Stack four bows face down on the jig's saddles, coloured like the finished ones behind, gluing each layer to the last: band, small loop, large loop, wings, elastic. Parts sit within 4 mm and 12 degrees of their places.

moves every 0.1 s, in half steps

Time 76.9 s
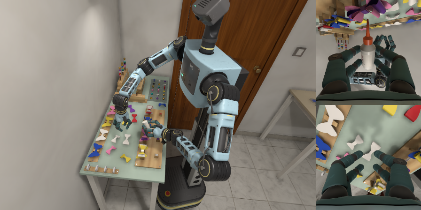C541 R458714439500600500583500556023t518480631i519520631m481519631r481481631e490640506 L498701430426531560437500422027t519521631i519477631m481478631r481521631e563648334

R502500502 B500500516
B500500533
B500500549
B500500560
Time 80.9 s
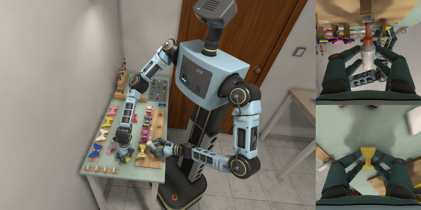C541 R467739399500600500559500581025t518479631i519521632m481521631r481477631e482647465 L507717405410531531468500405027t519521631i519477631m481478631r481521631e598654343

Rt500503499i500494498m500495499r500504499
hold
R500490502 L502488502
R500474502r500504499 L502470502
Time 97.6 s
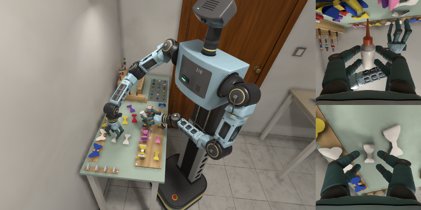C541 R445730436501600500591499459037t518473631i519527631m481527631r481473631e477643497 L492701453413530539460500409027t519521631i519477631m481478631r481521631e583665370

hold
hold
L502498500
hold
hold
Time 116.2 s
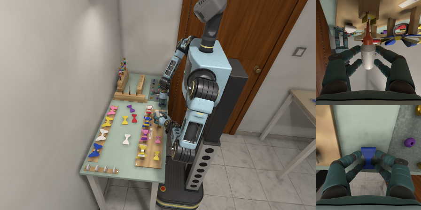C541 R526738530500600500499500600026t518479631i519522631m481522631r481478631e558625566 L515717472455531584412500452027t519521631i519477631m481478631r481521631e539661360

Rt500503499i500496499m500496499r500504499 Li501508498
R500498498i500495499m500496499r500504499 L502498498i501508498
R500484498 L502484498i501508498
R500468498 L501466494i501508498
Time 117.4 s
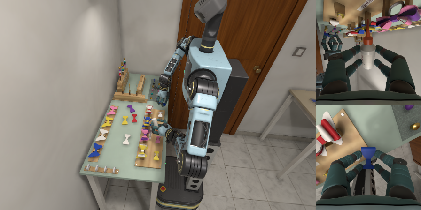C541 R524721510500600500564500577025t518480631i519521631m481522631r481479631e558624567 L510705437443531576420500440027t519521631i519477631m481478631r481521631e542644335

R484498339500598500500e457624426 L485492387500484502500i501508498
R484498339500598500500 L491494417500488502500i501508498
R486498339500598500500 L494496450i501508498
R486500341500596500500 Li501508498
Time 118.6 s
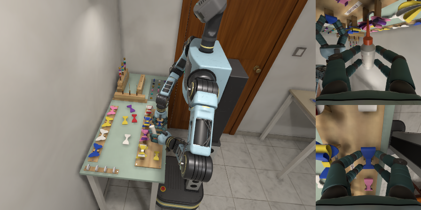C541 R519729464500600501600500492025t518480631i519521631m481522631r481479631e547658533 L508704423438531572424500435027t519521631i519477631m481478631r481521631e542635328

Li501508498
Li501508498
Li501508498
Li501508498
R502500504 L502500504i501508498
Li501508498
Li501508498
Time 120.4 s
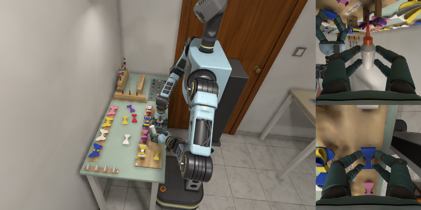C541 R519733464499600500600501493025t518480631i519521631m481522631r481479631e548659533 L508704423438531572424500435027t519521631i519477631m481478631r481521631e542636328

Li501508498
Li501508498
Li501508498
R502502502t500501500i500497499r500503499 Li501508498
Ri500499500m500499500r500501500 Li501508498
Rt500499500i500501500m500501500r500499500 Li501508498
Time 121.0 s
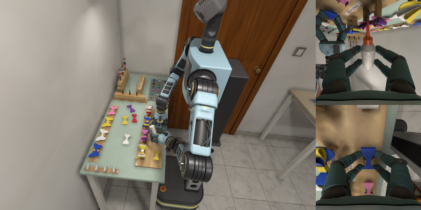C541 R519733464499600500600501493025t518479631i519521631m481522631r481479631e548659533 L508704423438531572424500435027t519521631i519477631m481478631r481521631e542636328

Rt500497500i500503500m500503500r500497500 Li501508498
Rt500495500i500505500m500505500r500495500 Li501508498
Rt500494500i500506500m500505500r500495500 Li501508498
Rt500496500i500504500m500503500r500497500 Li501508498
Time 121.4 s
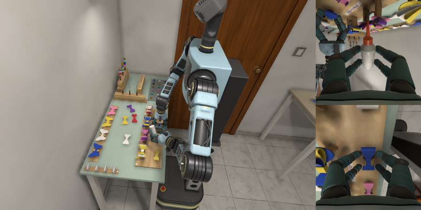C541 R519734465499600500600501493032t518476631i519524631m481525631r481475631e548659533 L508704423438531572424500435027t519521631i519477631m481478631r481521631e542636328

R502498500 Li501508498
R502496500 Li501508498
R502486500 Li501508498
R502470502 Li501508498
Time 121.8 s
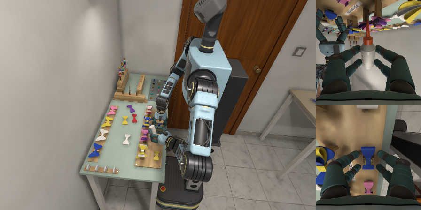C541 R519732464499600500600501493038t518473631i519527631m481527631r481473631e548659533 L508704423438531572424500435027t519521631i519477631m481478631r481521631e542636328

R500444502500498500500 Li501508498
R496424504500496500500 Li501507498
R466418518500492500500 Li501507498
R430426536500490500500 L502498504i501508498
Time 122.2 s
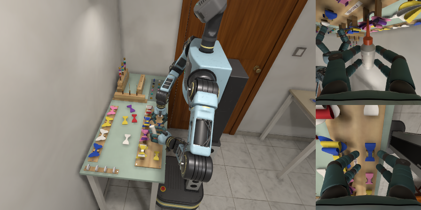C541 R516721466499600499600501495038t518473631i519527631m481527631r481473631e546657536 L508704423438531572424500435027t519521631i519477631m481478631r481521631e542636328

R393448552500488500500 L504500518500502500500i501508498
R372472563502488498500 L506502536500504500500i501508498
R363488568502488498500 L508504568500506500500i501507498
R359496570500488500500 L511506597500508500500i501507498
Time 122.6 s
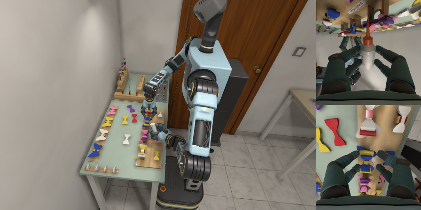C541 R496716476500600500600500502038t518473631i519527631m481527631r481473631e538652539 L509705430439531573423500436027t519521631i519477631m481478631r481521631e542638330

R359500570500488502500 L516508625500512500500i501508498
R363508568500490502500 L520510641500514500500i501508498
R391536553500490502500 L521510649500516500500i501507498e494578589
R426566537500490502500 L519510653500516500500i501507498e491574600
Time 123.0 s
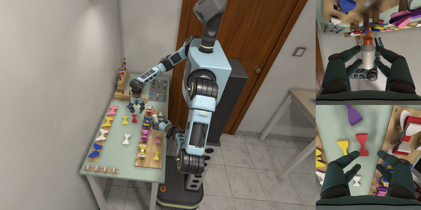C541 R475719486501600500600499508038t518473631i519527631m481527631r481473631e530648538 L511707453445530578418500442027t519521631i519477631m481478631r481521631e543651342

R462578520500492502500 L520508655498516500500i501507498e490568608
R485568510 L522508655498516498500i501508498e491560616
R498544502 L522510655498516498500i501508498e492552622
R502522500500498502500 L521510653500516500500i501507498e490542626
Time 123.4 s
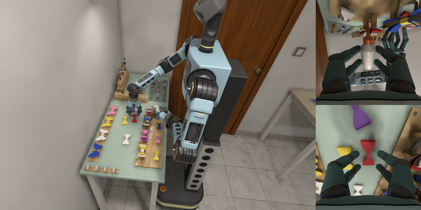C541 R471730487500600500599500511038t518473631i519527631m481527631r481473631e528650533 L514709478452531582414500449027t519521631i519477631m481478631r481521631e541662360

L520510645500514500500i501507498e490532624
L517508633500512500500i501507498
L514508605498510498500i501507498
L511506575498508498500i501507498
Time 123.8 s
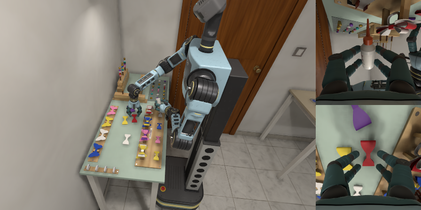C541 R471730488500600500599500512038t518473631i519527631m481527631r481473631e528650533 L517710499457530585411500455027t519521631i519477631m481478631r481521631e540666380

L507504543i501507498
Li501507498
L502500504500502500500i501507498
Li501508498
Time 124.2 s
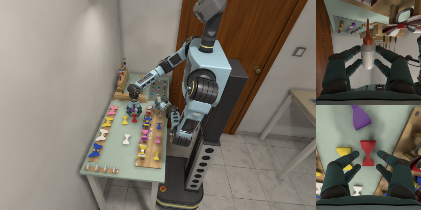C541 R471730488500600500599500512038t518473631i519527631m481527631r481473631e528650533 L517711503459531586410500456027t519521631i519477631m481478631r481521631e540666385

Li501507498
Li501507498
Li501507498
Li501507498
R502498498 L502500496i501507498
R502498496 Li501507498
Li501507498
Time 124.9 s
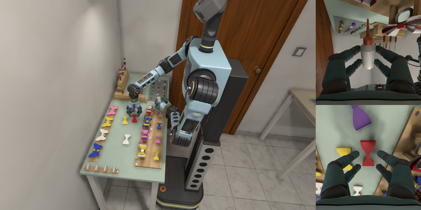C541 R471730487500600500599500512038t518473631i519527631m481527631r481473631e528650533 L517711503459531586410500457027t519521631i519477631m481478631r481521631e540666385

Li502507498
Li502507498
Li502507498
Li502507498
R502504498 L504504498i502507498
R502516496 L504516498i502507498
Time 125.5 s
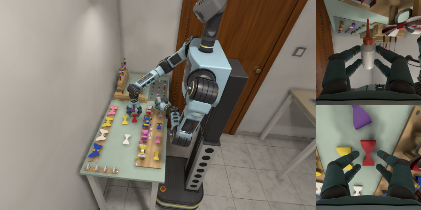C541 R471731487500600500599500512038t518473631i519527631m481527631r481473631e527650532 L517711503459531586410500457027t519521631i519477631m481478631r481521631e540666385

R504528496 L504526498i502507498
R504536496 L504530498i502507498
R504538496 L502526498i502507498
R502534498 Li502507498
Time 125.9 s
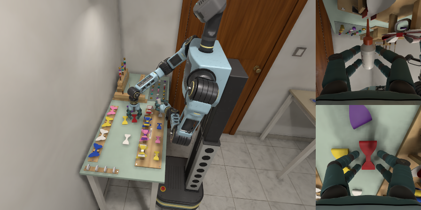C541 R471736487500600500599500512038t518473631i519527631m481527631r481473631e527651530 L518715503459531586410500457027t519521631i519477631m481478631r481521631e540666386

R502524498 Li502507498
R502514498 Li502507498
Li502507498
Li502507498
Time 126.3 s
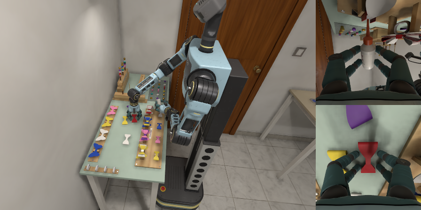C541 R471739487500600500599500512038t518473631i519527631m481527631r481473631e527652528 L518716503459531586410500457027t519521631i519477631m481478631r481521631e540666387

Li502507498
Li502507498
Rt500505500i500495500m500495500r500505500 Li502507498
Li502507498
Rt500505500i500494500m500495500r500505500 Li502507498
Rt500505500i500494500m500495500r500505500 Li502507498
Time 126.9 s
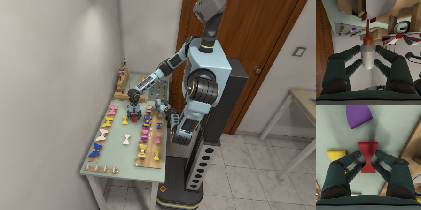C541 R471739487500600500599500512030t518477631i519523631m481523631r481477631e527652528 L518716503459531586410500457027t519521631i519477631m481478631r481521631e540666387

Rt500505500i500495500m500495500r500505500 Li502507498
Rt500503499i500496499m500495499r500505499 Li502507498
Ri500495498m500495498r500505498 L502498498i502507498
L502484498i502507498
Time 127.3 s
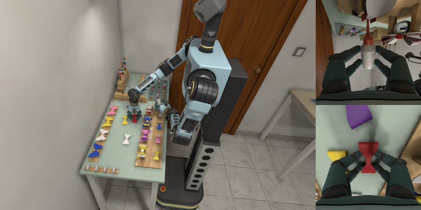C541 R471739487500600500599500512025t518480631i519520631m481521631r481479631e527652528 L518716503459531586410500457027t519521631i519477631m481478631r481521631e540666387

R502496500 L501466494i502507498
R502484498i500497499m500496499r500504499 L499452470500498500500i502507498
R502468498 L495446436500496500500i502507498
R502444498502502500500 L491456398500492500500i502507498
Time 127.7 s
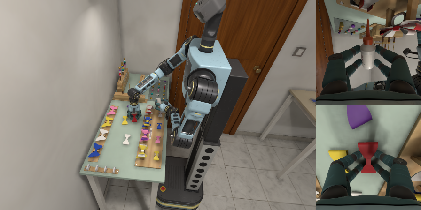C541 R471737487500600500599500512025t518479631i519520631m481521631r481479631e527652529 L517710499458531585410500456027t519521631i519477631m481478631r481521631e541666380

R504422498502504500500 L487468371502490500500i502507498e500478377
R520400502500508500500 L483480353502488502500i502507498e503466371
R543386507500512500500 L483486347502488502500i502507498
R584402515500512500500 L483488353502488502500i502507498
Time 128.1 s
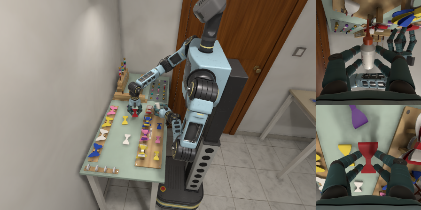C541 R474723487499600500600501508025t518479631i519520631m481521631r481479631e529649537 L515706477453531583413500451027t519521631i519477631m481478631r481521631e541662360

R623432522500512498500 L487488367500490502500i502507498
R652466527500512498500 L490490392500492502500i502507498
R664486530500512498500 L493494422i502507498
R666498529500512498500 L495496452502496500500i502507498
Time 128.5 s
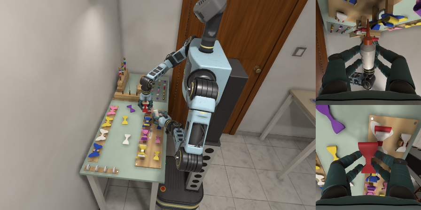C541 R495714491499600500600501501025t518479631i519520631m481521631r481479631e542645550 L512704458450531581415500447027t519521631i519477631m481478631r481521631e543654345

R664508530500510498500 Li502507498
R638536525500510498500 Li502507498
R603566517500512498500 Li502507498
R561578509 Li502507498
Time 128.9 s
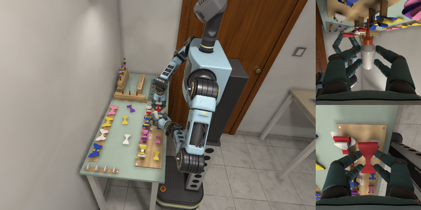C541 R518719495499600500600501495025t518479631i519520631m481521631r481479631e555640557 L512704455449531580416500446027t519521631i519477631m481478631r481521631e543652343

R531570505500506498500 Li502507498
R512546501 Li502507498
Li502507498
Li502507498
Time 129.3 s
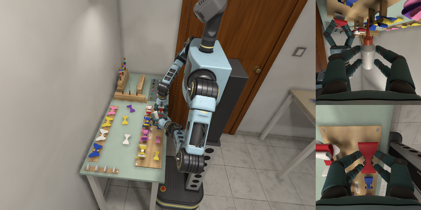C541 R521728496500600500600500492025t518479631i519520631m481521631r481479631e557642556 L512704455449531580416500446027t519521631i519477631m481478631r481521631e543652343

Li502507498
Li502507498
Li502507498
R500502500 Li502507498
R500510502500500498500 Li502507498
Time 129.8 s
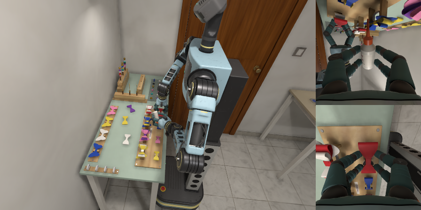C541 R521729496500600500600500492025t518479631i519520631m481521631r481479631e557642556 L512704455449531580416500446027t519521631i519477631m481478631r481521631e543652343

R500518502 Li502507498
R502522500 Li502507498
R502520500 Li502507498
Li502507498
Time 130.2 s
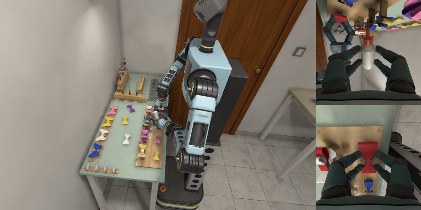C541 R521732496501600500600499492025t518479631i519520631m481521631r481479631e557644555 L512704455449531580416500446027t519521631i519477631m481478631r481521631e543652343

Li502507498
Li502507498
Li502507498
Li502507498
Rm500497499 Li502507498
Rt500501500i500499500m500499500r500501500 Li502507498
Rt500499500i500501500m500501500r500499500 Li502507498
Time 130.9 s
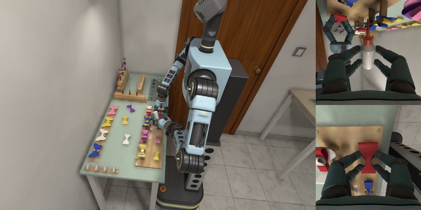C541 R521732496501600500600499492025t518479631i519521631m481521631r481479631e557644554 L512704455449531580416500446027t519521631i519477631m481478631r481521631e543652343

Rt500497500i500503500m500503500r500497500 Li502507498
Rt500495500i500505500m500505500r500495500 Li502507498
Ri500504500m500504500 Li502507498
Ri500504500 Li502507498
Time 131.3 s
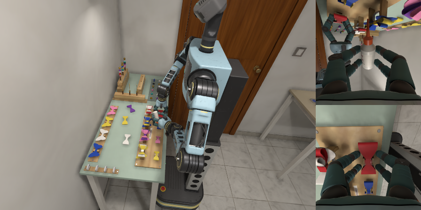C541 R521732496501600500600499492034t518475631i519525631m481525631r481475631e557644554 L512704455449531580416500446027t519521631i519477631m481478631r481521631e543652343

Ri500502500 Li502507498
Rm500501500 Li502507498
R500486500 Li502507498
R500470500t500499500 Li502507498
R500442498498498500500 Li502507498
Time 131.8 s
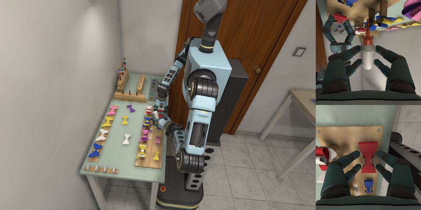C541 R521731496501600500600499492036t518474631i519526631m481526631r481474631e557643555 L512704455449531580416500446027t519521631i519477631m481478631r481521631e543652343

R494422497500496500500 Li502507498
R458420489500494500500 Li502507498
R415434479500492500500 Li502507498
R376456472500490500500 Li502507498
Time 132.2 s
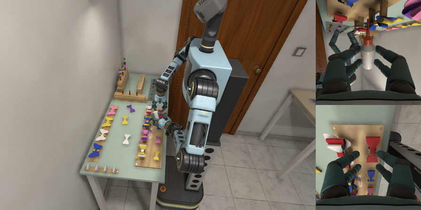C541 R516719495500600500600500495037t518473631i519526631m481526631r481474631e554641557 L512704455449531580416500446027t519521631i519477631m481478631r481521631e543652343

R355476466500490500500 L502500500i502507498
R345490463500490500500 L504506514500502500500i502507498
R345496463500492500500 L508512531500504500500i502507498
R345496463500492502500 L513522559500508502500i502507498
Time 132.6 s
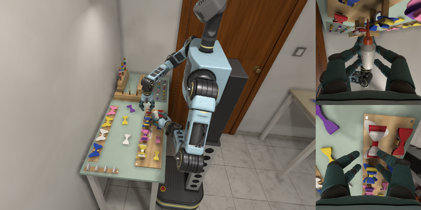C541 R494716490501600500600499500037t518473631i519526631m481526631r481474631e540647546 L512705456449531580416501446027t519521631i519477631m481478631r481521631e543653345

R345496463500492502500 L517530579500510502500i502507498
R347500463500492504500 L517530579500510500500i502507498
R349510465500492504500 L513524565498510500500i502507498
R378538472500492504500 L508516539i502507498
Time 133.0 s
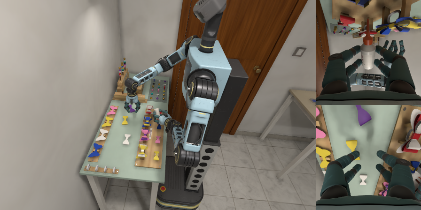C541 R466717484502600499600498505037t518473631i519526631m481526631r481474631e523647531 L514710469453530583413500451027t519521631i519477631m481478631r481521631e542659355

R415566479500492504500 L506508519i502507498
R454576489500492504500 Li502507498
R481568496 Li502507498
R496546500 Li502507498
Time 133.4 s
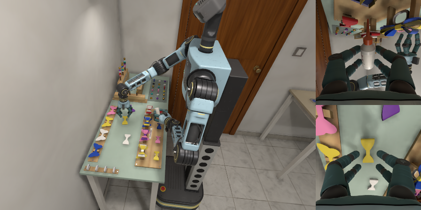C541 R454727481501600499600499509037t518473631i519526631m481526631r481474631e516647518 L515711471455531584412500453027t519521631i519477631m481478631r481521631e542660357

Li502507498m501507498
Li502507498m501507498
Li502507498m501507498
Li502507498m501507498
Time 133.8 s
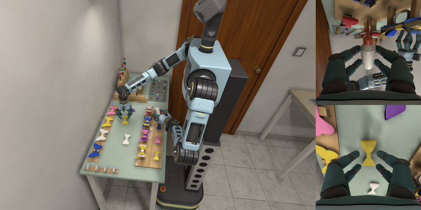C541 R454730481500600500600500510037t518473631i519526631m481526631r481474631e516647517 L515711472455531584412500453027t519521631i519477631m481478631r481521631e542660357

Li502507498m501507498
Li502507498m501507498
Li502507498m501507498
R502500502 Li502507498m501507498
Li502507498m501507498
Li502507498m501507498
Li502507498m501507498
Li502507498m501507498
Li502507498m501507498
Li502507498m501507498
R504506500 L502504500i502507498m501507498
R504524498502500500500 L500516502i502507498m501507498
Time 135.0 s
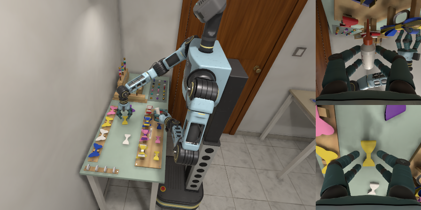C541 R454731481500600500600500510037t518473631i519526631m481526631r481474631e516647517 L515711472455531584412500453027t519521631i519477631m481478631r481521631e542660357

R506540495 L500526502i502507498m501507498
R504544496 L500530502i502507498m501507498
R502538496 L502526500i502507498m501507498
R502522498 L502516500i502507498m501507498
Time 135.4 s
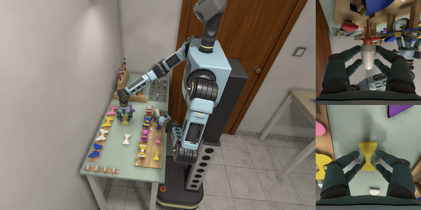C541 R455737480500600500600500510037t518473631i519526631m481526631r481474631e515648512 L515715472455531584412500453027t519521631i519477631m481478631r481521631e542661359

Li502507498m501507498
Li502507498m501507498
Li502507498m501507498
Li502507498m501507498
Li502507498m501507498
Li502507498m501507498
Rt500504500i500495500m500495500r500505500 Li502507498m501507498
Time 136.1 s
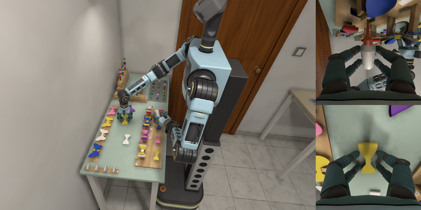C541 R455739480500600500600500510037t518473631i519526631m481526631r481474631e515648511 L515716472455531584412500453027t519521631i519477631m481478631r481521631e541661360

Li502507498m501507498
Rt500504500i500495500m500495500r500505500 Li502507498m501507498
Rt500504500i500495500m500495500r500505500 Li502507498m501507498
Rt500504500i500496500m500495500r500504500 Li502507498m501507498
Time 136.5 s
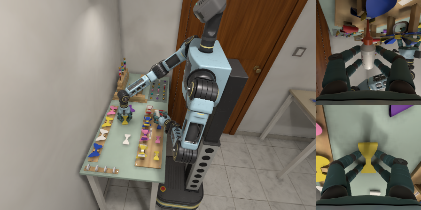C541 R455739480500600500600500510026t518478631i519521631m481521631r481479631e515648511 L515716472455531584412500453027t519521631i519477631m481478631r481521631e541661360

Rt501500500i500499500m500499500r500501500 Li502507498m501507498
Rt500502499i500495498m500495498r500505498 Li502507498m501507498
Li502507498m501507498
R502492500t500503499 L502492500i502507498m501507498
R502476500m500496499 L502474500i502507498m501507498e497496490
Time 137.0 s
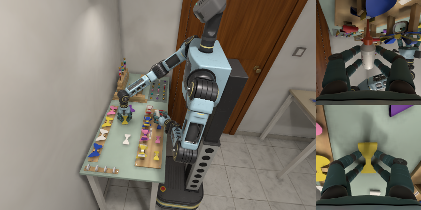C541 R454738480500600500600500510025t518478631i519520631m481520631r481480631e515648511 L515716472455531584412500453027t519521631i519477631m481478631r481521631e541661359

R502454500i500496499 L500458486502498500500i502507498m501507498
R502432500500502500500 L495448454500494500500i502507498m501507498
R512410497500504500500 L491452417500488500500i502507498m501507498
R533392492500508500500 L487464383500484500500i502507498m501507498
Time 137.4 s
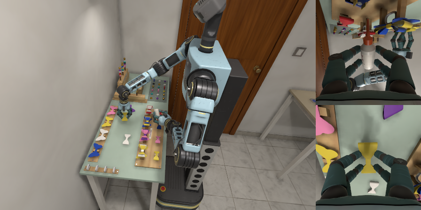C541 R455727480500600500600500508025t518478631i519520631m481520631r481480631e516647518 L513708464452532582414500449027t519521631i519477631m481478631r481521631e542658352

R569394484500510500500 L484476361502482500500i502507498m501507498
R610420475500510500500 L483484349502480502500i502507498m501507498
R641452468500508498500 L483488349502480502500i502507498m501507498
R661478464500508498500 L484488357502482502500i502507498m501507498
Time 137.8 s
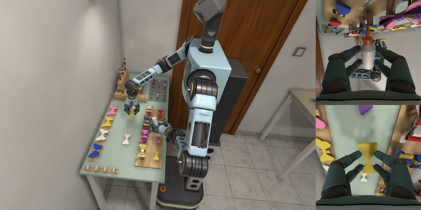C541 R472715476499600501600501503025t518478631i519520631m481520631r481480631e523648530 L510706440444531576420500441027t519521631i519477631m481478631r481521631e544646337

R667492461500508496500e575530536 L486490377502484502500i502507498m501507498
R669498461500508498500 L487492405500486502500i502507498m501507498
R667502461498510498500 L493496436500490500500i502507498m501507498
R667504461500510498500 Li502507498m501507498
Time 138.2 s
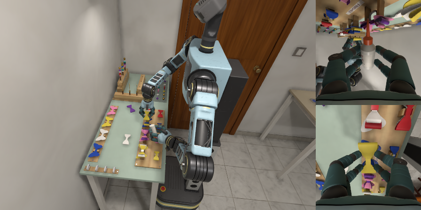C541 R499714470499600500600501498025t518478631i519520631m481520631r481480631e535653536 L508704424438531572424500435027t519521631i519477631m481478631r481521631e544636328

R653520465500510498500 Li502507498m501507498
R624550472500508498500 Li502507498m501507498
R584572480498508498500 L502500500i502507498m501507498
R547576489 Li502507498m501507498
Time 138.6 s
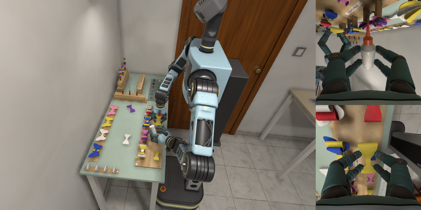C541 R518722465499600500600501493025t518478631i519520631m481520631r481480631e545656536 L508704423438531572424500435027t519521631i519477631m481478631r481521631e544636328

R522560496 Li502507498m501507498
Li502507498m501507498
R502514502500500500500 Li502507498m501507498
Li502507498m501507498
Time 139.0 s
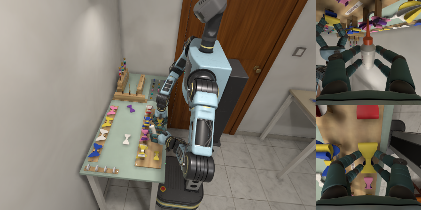C541 R519728465500600500600500492025t518478631i519520631m481520631r481480631e546658534 L508704423438531572424500435027t519521631i519477631m481478631r481521631e544636328

Li502507498m501507498
Li502507498m501507498
Li502507498m501507498
Li502507498m501507498
R502500502 Li502507498m501507498
Li502507498m501507498
L502498504i502507498m501507498
Li502507499
Li502507499
Li502507498m501507498
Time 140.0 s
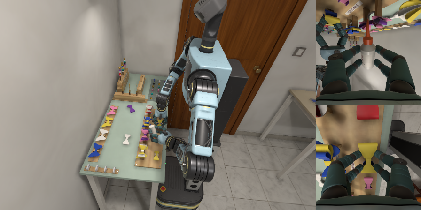C541 R519728465500600500600500492025t518478631i519520631m481520631r481480631e546658534 L508704424438531572424500435027t519521631i519477631m481478631r481521631e544636328

Li502507498m501507498
Li502507498m501507498
R502508502500502500500 L500500500i502507498m501507498
R502516502 Li502507498m501507498
R502522502 Li502507498m501507498
